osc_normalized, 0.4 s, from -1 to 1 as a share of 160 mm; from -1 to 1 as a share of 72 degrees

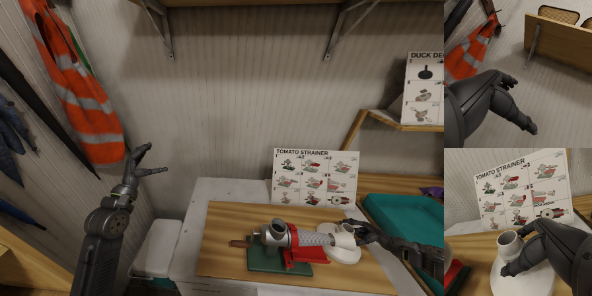R 479 -462 94, 15 82 -56, 98 -18 -1, 71, tips 13 -3 105, 19 79 107, 5 82 105, -9 34 56, -17 33 50. L 508 242 401, 77 -63 0, -53 -64 -55, 81, tips 13 10 103, 18 -89 104, 3 -90 105, -11 -90 102, -24 -88 86. Base. Camera 141 5 684, 84 6 -54, 7 -100 0

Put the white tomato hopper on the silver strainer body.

[0.003, 0.021, -0.016, 0.000, 0.000, 0.000, -0.83, -0.002, 0.002, -0.004, 0.000, 0.026, -0.002, 0.000, 0.001, -0.006, 0.000, 0.000, 0.000, 0.000, 0.000, 0.000, 0.000, 0.000, 0.000, 0.000, 0.000, 0.000, -1.00, 0.000, 0.000, 0.000, 0.000, 0.000, 0.000, 0.000, 0.000, 0.000, 0.000, 0.000, 0.000, 0.000, 0.000, 0.000, 0.000, 0.000, 0.000]
